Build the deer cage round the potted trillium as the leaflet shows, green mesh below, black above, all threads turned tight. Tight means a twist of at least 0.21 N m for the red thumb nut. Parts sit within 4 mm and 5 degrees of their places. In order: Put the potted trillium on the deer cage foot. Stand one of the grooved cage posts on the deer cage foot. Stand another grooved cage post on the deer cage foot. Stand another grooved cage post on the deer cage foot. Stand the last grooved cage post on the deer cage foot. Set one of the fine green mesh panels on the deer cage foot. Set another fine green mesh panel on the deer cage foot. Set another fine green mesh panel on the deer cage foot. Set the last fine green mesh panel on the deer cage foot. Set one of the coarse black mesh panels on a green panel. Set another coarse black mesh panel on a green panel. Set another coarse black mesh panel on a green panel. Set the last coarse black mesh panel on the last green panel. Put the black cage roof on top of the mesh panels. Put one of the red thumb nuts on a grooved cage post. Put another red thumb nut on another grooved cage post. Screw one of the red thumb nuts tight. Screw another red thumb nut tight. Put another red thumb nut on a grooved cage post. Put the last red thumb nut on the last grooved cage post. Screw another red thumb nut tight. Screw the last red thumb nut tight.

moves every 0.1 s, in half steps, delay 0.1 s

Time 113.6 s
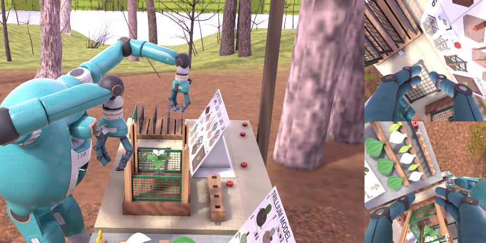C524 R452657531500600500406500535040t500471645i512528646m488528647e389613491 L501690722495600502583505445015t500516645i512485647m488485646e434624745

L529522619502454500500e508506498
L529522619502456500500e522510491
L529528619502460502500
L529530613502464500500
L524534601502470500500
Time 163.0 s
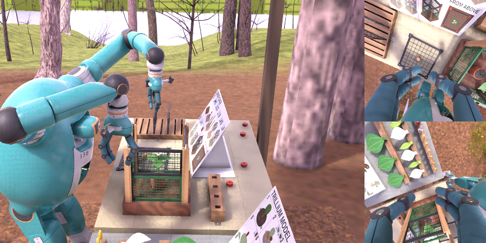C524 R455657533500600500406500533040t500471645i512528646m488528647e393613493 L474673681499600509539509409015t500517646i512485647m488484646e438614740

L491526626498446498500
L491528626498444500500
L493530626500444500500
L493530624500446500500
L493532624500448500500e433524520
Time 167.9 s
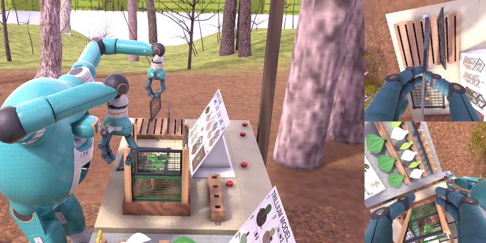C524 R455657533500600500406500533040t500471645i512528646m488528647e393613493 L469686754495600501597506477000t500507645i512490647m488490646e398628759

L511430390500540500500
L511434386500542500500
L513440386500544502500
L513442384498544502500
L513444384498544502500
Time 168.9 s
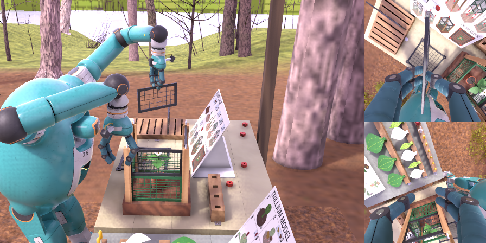C524 R455657533500600500406500533040t500471645i512528646m488528647e393613493 L476652690498600507549507413000t500507645i512490647m488490646e431613745

L513456380500542500500t500474484m500522488e570458416
L513456380500538502500e563456404
L511462378500536502500e557460398
L511466378500532500500
L509472388500528500500
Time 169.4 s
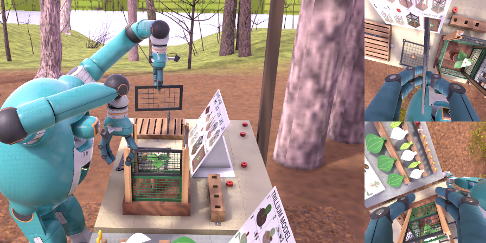C524 R455658533500600500406500533040t500471645i512528646m488528647e393613493 L479640657499600509513509401000t500507645i512490647m488490646e449602720

L507488408500522502500
L504502442500512500500
L501512476500506498500
L500514494
L500510500
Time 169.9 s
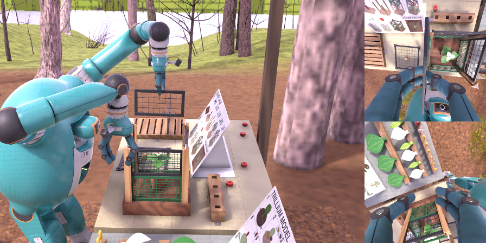C524 R455657533500600500406500533040t500471645i512528646m488528647e393613493 L481639639500600510499510401000t500507645i512490647m488490646e457599701

L500506500
hold
hold
hold
hold
L494518500500500492500
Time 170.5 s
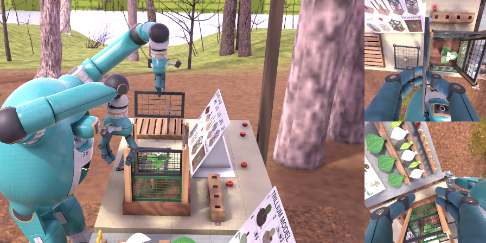C524 R455657533500600500406500533040t500471645i512528646m488528647e393613493 L481641639500600510499510400000t500507645i512490647m488490646e457599702

L488534498500500484500
L490530498t500475485i500524488
L496518498
L500512500
L500510500e498498502
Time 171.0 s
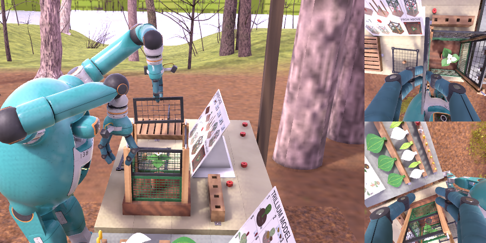C524 R455657533500600500406500533040t500471645i512528646m488528647e393613493 L479647639508599509500509400000t500507645i512491647m488491646e457600704

L502510500500500506500
L506510500500500510500
L510508500500500508500
L510504500500500506500
L504502500
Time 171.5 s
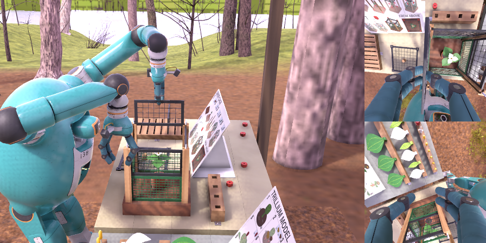C524 R455658533500600500406500533040t500471645i512528646m488528647e393613493 L480649639502600509499509400000t500507645i512491647m488491646e458601704

hold
hold
hold
L500524500
L500554500
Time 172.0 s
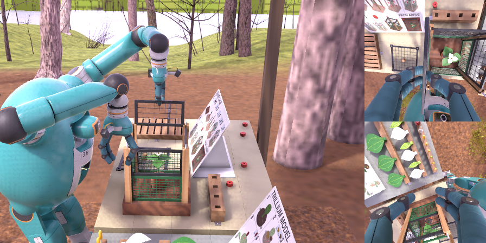C524 R455657533500600500406500533040t500471645i512528646m488528647e393613493 L481650639501600509499509400000t500507645i512491647m488491646e458602703

L500580502
L500590500e514528508
L500582500
L500564500
L500544500
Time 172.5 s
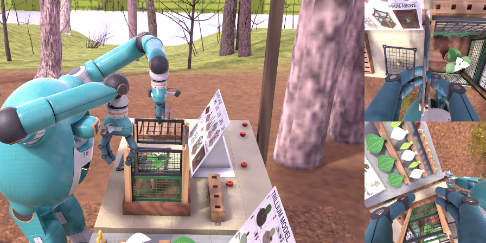C524 R455657533500600500406500533040t500471645i512528646m488528647e393613493 L481672639501600510499510400000t500507645i512491647m488491646e462609705

L498528500
hold
L500504500
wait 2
L500502500t500487494i500512495m500512495
L500500500t500501500i500501500m500501500
Lt500501500i500499500m500499500
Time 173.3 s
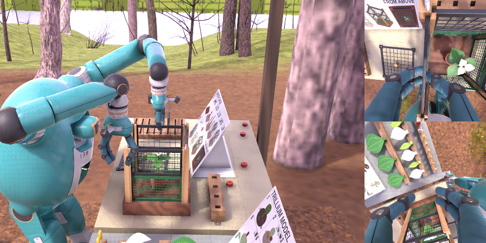C524 R455658533500600500406500533040t500471645i512528646m488528647e393613493 L481676639501600509499509400000t500507645i512491647m488491646e463612705

L500496502t500502500i500497500m500497500
L500478502t500503500i500496500m500496500
L500458502t500506500i500495500m500494500
L500456514t500506500m500496500
L501468532i500498500m500499500
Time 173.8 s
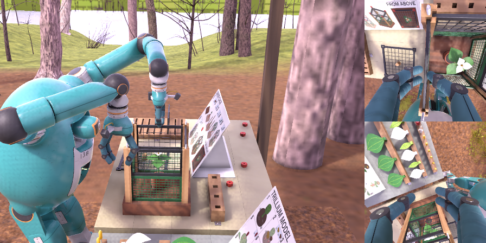C524 R455657533500600500406500533040t500471645i512528646m488528647e393613493 L481672639501600509499509400009t500512646i512486647m488486646e462610705

L504478566
L505486598e456502585
L503496618e447512596
L503504624e439518596
L505512622500500500500
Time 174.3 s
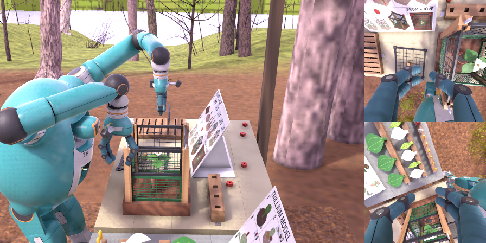C524 R455657533500600500406500533040t500471645i512528646m488528647e393613493 L481666660501600509499509400015t500517646i512484647m488485646e453610723

L505518622m500499500
L505522622
L505524622500496500500
L505528622500480500500
L505530620500462498500
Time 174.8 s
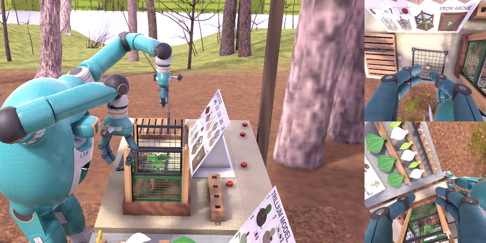C524 R455657533500600500406500533040t500471645i512528646m488528647e393613493 L483671694501600508500508400016t500517646i512484647m488484646e434618745

L505532618498444498500
L505534620498432498500
L505538618498424498500
L507540616498420500500
L507542616500420500500
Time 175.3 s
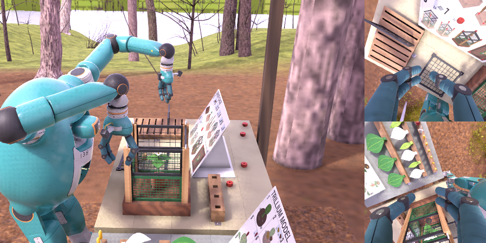C524 R455657533500600500406500533040t500471645i512528646m488528647e393613493 L484681727498600505553506415016t500517646i512484647m488484646e417623754

L507546616500420500500
L505552614500422500500
L505554610502428502500
L505558598502438502500
L504556580502452500500
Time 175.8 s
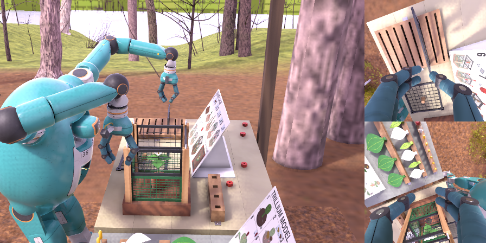C524 R455657533500600500406500533040t500471645i512528646m488528647e393613493 L485694759494600501596506474016t500517646i512484647m488484646e415625756

L503546548502472500500
L500532518502488500500
L500520502
L500512500
hold
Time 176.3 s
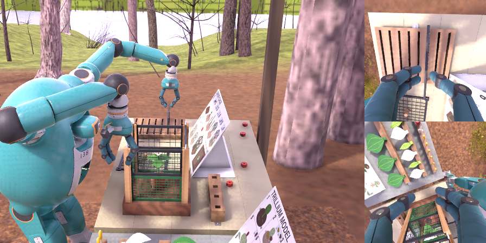C524 R455657533500600500406500533040t500471645i512528646m488528647e393613493 L485705770493600501600507499016t500517646i512484647m488484646e419628755

L500504500
hold
hold
hold
L500516500
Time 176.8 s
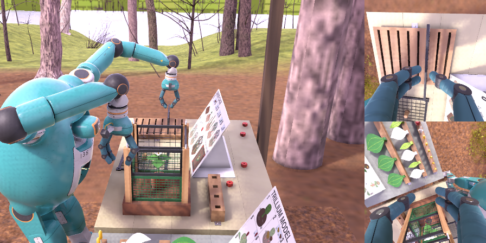C524 R455657533500600500406500533040t500471645i512528646m488528647e393613493 L485706770493600501600507498016t500517646i512484647m488484646e420628755

L500534500
L500540500
L500536500
L498520502
hold
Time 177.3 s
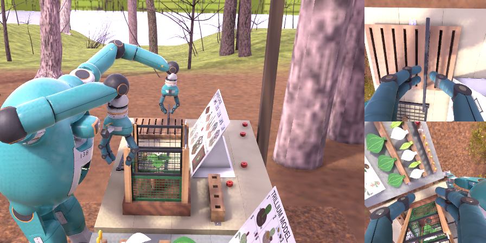C524 R455657533500600500406500533040t500471645i512528646m488528647e393613493 L485714770493600501600507498016t500517646i512484647m488484646e422630755

L500500500
Lt500495500i500505500m500504500
Lt500494499i500506499m500505500
Li500506499
Lt500495500i500506500m500505500
Lt500496500i500505500m500505500
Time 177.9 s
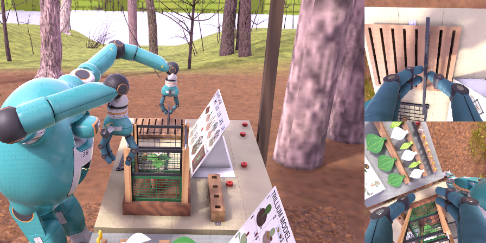C524 R455657533500600500406500533040t500471645i512528646m488528647e393613493 L485715770493600501600507498006t500512645i512489647m488488647e422630755

Lt500501500i500499500m500505500
Lt500498499i500502499m500501500
Lt500488494i500510495m500507496
Lt500477488i500518492m500515492
Lt500472483i500522489m500520489
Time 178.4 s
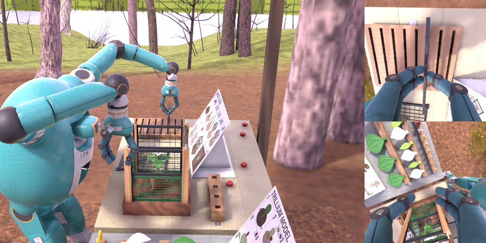C524 R455657533500600500406500533040t500471645i512528646m488528647e393613493 L485715770493600501600507498002t500510645i512491646m488491646e422630755

hold
Lt500474485i500522489
Lt500475485m500520490
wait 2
L500470500
L500440498498502500500
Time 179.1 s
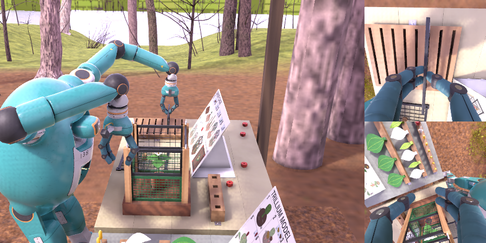C524 R455657533500600500406500533040t500471645i512528646m488528647e393613493 L485714770493600501600507498000t500508645i512492646m488492646e422630755

L498418482498514498500
L493410462498528498500
L490410436498540498500
L486416410498548500500
L481426398498554500500
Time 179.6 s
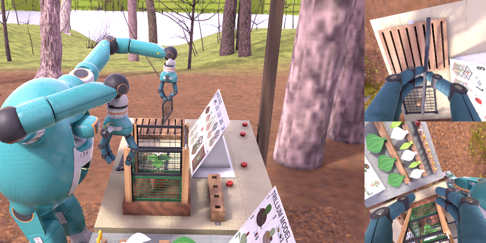C524 R455657533500600500406500533040t500471645i512528646m488528647e393613493 L484691760495600501597505475000t500508645i512492646m488492646e414625756

L481432392496560498500
L481438388496564498500
L479442387496566498500
L479444385496570498500
L479446385496572498500
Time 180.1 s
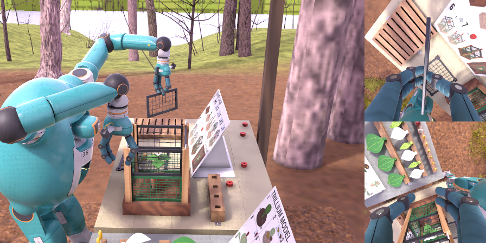C524 R455657533500600500406500533040t500471645i512528646m488528647e393613493 L478673730498600501566502425000t500508645i512492646m488492646e410623756

L477448383496574498500
L477448385498576498500
L477450383498576498500e555482474
L477452383500576498500
L475452383500576496500
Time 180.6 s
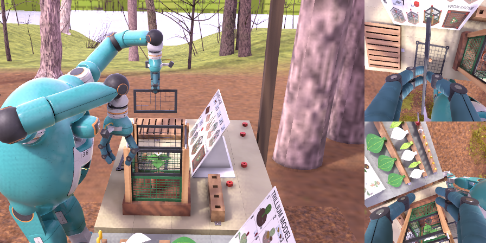C524 R455657533500600500406500533040t500471645i512528646m488528647e393613493 L472659698502600501500501400000t500508645i512492646m488492646e422620752

L475454381500576498500
L475456381500574498500
L477458381502572498500e576464426
L475458381502572498500e572462414
L475460381502568498500e565464404
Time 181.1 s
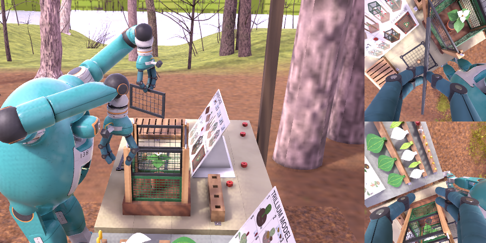C524 R455657533500600500406500533040t500471645i512528646m488528647e393613493 L465646665505600501434504425000t500508644i512492646m488492646e443611735

L475466379502566498500e561468394
L473466379502562496500e547466391
L473472381502558498500e541474383
L473476381502554498500e531478381
L475490389502546498500e513474392
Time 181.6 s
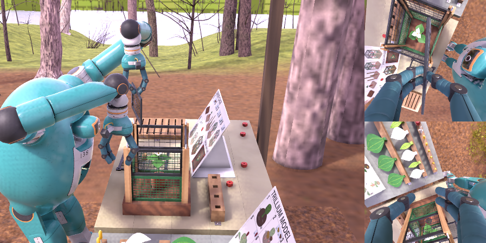C524 R455657533500600500406500533040t500471645i512528646m488528647e393613493 L458637631508600501403508477000t500508644i512492646m488492646e458602705

L479502403502536498500e498472412
L486512440500522498500e499488448
L493518476498510498500e501500480
L500518496
L502508500
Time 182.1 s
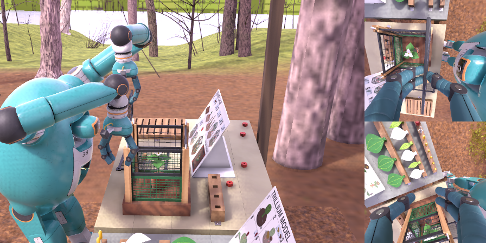C524 R455657533500600500406500533040t500471645i512528646m488528647e393613493 L454639613509600500400509501000t500508644i512492646m488492646e460598684

L500506500500500500500
hold
L500500500
hold
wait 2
L500518506490498500500
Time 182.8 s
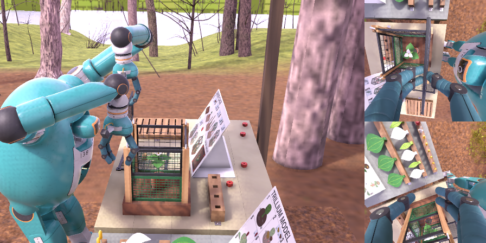C524 R455657533500600500406500533040t500471645i512528646m488528647e393613493 L454640613509600500400509501000t500508644i512492646m488492646e460598685

L502534510484498498500t500476486i500522488m500521489
L504532510488498498500
L502520504
L500512500
L500510500502500500500
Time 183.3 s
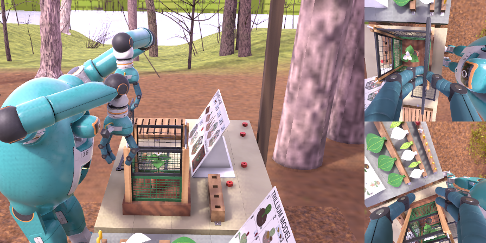C524 R455657534500600500406500533040t500471645i512528646m488528647e393613493 L455647615510599492401510499000t500508645i512492646m488492646e462602691

L500510498506500500500
L500510494510500500500
L500508490510500500500
L500506490506500500500
hold
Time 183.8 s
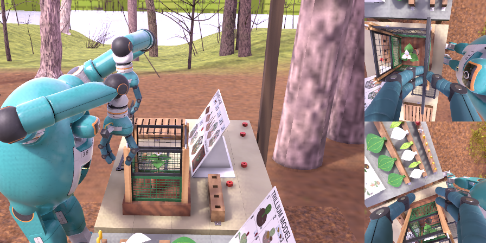C524 R455657533500600500406500533040t500471645i512528646m488528647e393613493 L455649613510599498401510499000t500509645i512492646m488492646e462602687

L500500500
hold
hold
hold
L500524500
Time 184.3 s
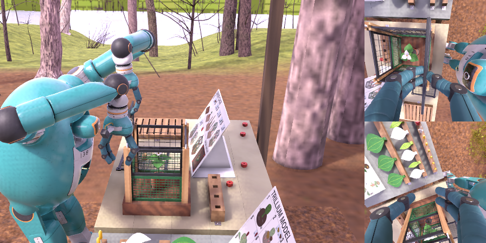C524 R455657533500600500406500533040t500471645i512528646m488528647e393613493 L455650613511599499401511499000t500509645i512492646m488492646e462602686

L500554500
L500580500e518530500
L500590500e518534498
L498584502e518536498
L498564500e514528498
